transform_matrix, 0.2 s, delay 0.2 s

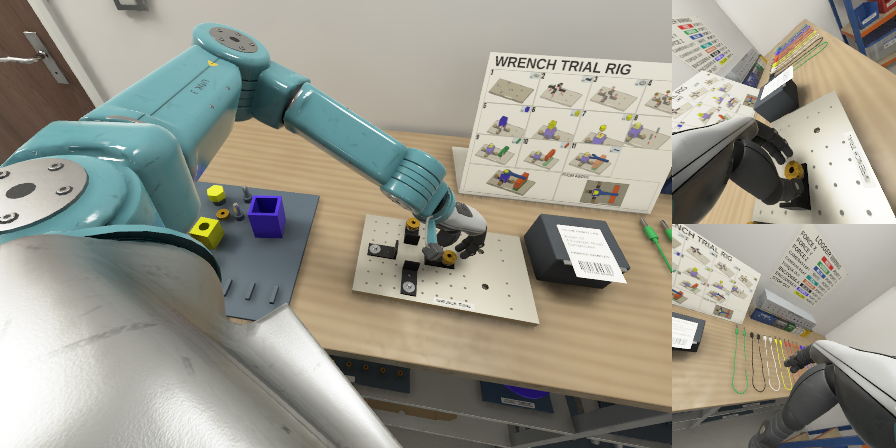R 537 -279 345, 0 1 -100, 100 0 0, 96, tips 15 -12 123, 21 106 124, 4 106 125. L 480 171 49, 3 -1 -100, -91 41 -3, 32, tips 15 -23 124, 24 -70 125, 7 -70 125. Base. Head 50 50. Camera 105 59 517, 42 49 -76, 76 -65 0
right matrix: 0.003 1.000 0.005 0.537 1.000 -0.003 0.006 -0.279 0.006 0.005 -1.000 0.345; gripper: 0.096; thumb: 0.015 -0.012 0.123; index: 0.021 0.106 0.124; middle: 0.004 0.106 0.125
left matrix: -0.412 -0.911 0.031 0.480 -0.911 0.412 -0.014 0.171 0.000 -0.034 -0.999 0.049; gripper: 0.032; thumb: 0.015 -0.023 0.124; index: 0.024 -0.070 0.125; middle: 0.007 -0.070 0.125
base: 0.000 0.000 0.000
head: 0.868 0.867

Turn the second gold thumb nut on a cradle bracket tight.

right matrix: 0.003 1.000 0.005 0.537 1.000 -0.003 0.006 -0.279 0.006 0.005 -1.000 0.344
left matrix: 0.464 -0.885 0.040 0.481 -0.886 -0.463 0.018 0.170 0.003 -0.044 -0.999 0.049; thumb: 0.015 -0.024 0.124; middle: 0.007 -0.069 0.125
head: 0.866 0.866
